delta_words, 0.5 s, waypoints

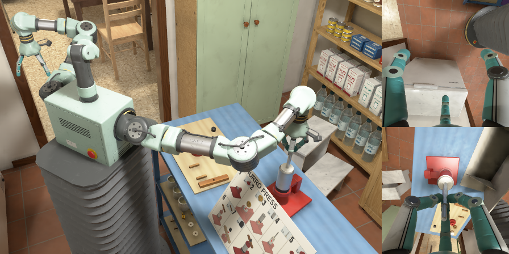R 368 932 991, 1 100 1, -98 1 -18, 7, tips 0 -13 143, 10 6 143, -9 5 143. L -750 897 1528, 0 100 0, 86 0 -51, 142, tips 0 82 147, 71 -41 147, -71 -41 147. Base. Camera 1246, 0 64 77, 100 1 0

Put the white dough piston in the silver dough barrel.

R down 66 tipaway 0 open 2t500518489i477487482m523486482 L right 0 tipaway 0 B500500500
